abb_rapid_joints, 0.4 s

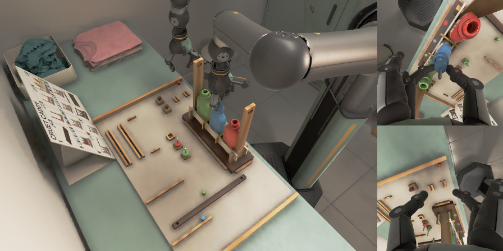R joints 97 32 -118 93 -64 4 -45, 551 -196 155, 1 1 -100, -96 -28 -1, 51, tips 0 -35 145, 23 100 132, 0 34 147, -23 102 129. L joints 106 25 -113 117 -68 8 62, 429 85 229, -5 -3 -100, 48 87 -5, 19, tips 0 20 145, 23 -77 145, 0 -17 146, -23 -76 146. Torso joints 843. Base. Camera 569 718 949, -3 -60 -80, -100 7 -1
T_ROB_R: MoveAbsJ [97.3,32.1,-118.5,93.4,-64.4,4.4,-45.1], vmax, fine, tool0;
T_ROB_R: g_MoveTo 50.7;
T_ROB_R: Set_thumb [0.0,-34.9,145.0];
T_ROB_R: Set_index [23.0,99.9,131.6];
T_ROB_R: Set_middle [0.0,33.5,146.7];
T_ROB_R: Set_ring [-23.0,102.4,128.9];
T_ROB_L: MoveAbsJ [105.9,25.3,-112.8,117.3,-67.7,8.1,61.5], vmax, fine, tool0;
T_ROB_L: g_MoveTo 18.6;
T_ROB_L: Set_thumb [0.0,19.8,144.6];
T_ROB_L: Set_index [23.0,-77.1,145.4];
T_ROB_L: Set_middle [0.0,-16.5,146.3];
T_ROB_L: Set_ring [-23.0,-76.4,145.5];
Set_torso [843.3];
Set_base [0.0,0.0,0.0];

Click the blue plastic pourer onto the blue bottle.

T_ROB_R: MoveAbsJ [97.3,32.0,-118.5,93.1,-64.4,4.5,-45.3], vmax, fine, tool0;
T_ROB_R: g_MoveTo 51.4;
T_ROB_R: Set_thumb [0.0,-35.3,145.0];
T_ROB_R: Set_index [23.0,103.1,128.5];
T_ROB_R: Set_middle [0.0,34.1,146.7];
T_ROB_R: Set_ring [-23.0,102.5,128.8];
T_ROB_L: MoveAbsJ [104.8,24.9,-113.4,116.6,-67.2,7.0,61.0], vmax, fine, tool0;
T_ROB_L: g_MoveTo 2.7;
T_ROB_L: Set_thumb [0.0,4.7,138.5];
T_ROB_L: Set_index [23.0,-78.1,145.4];
T_ROB_L: Set_middle [0.0,5.6,136.1];
T_ROB_L: Set_ring [-23.0,-76.5,145.9];
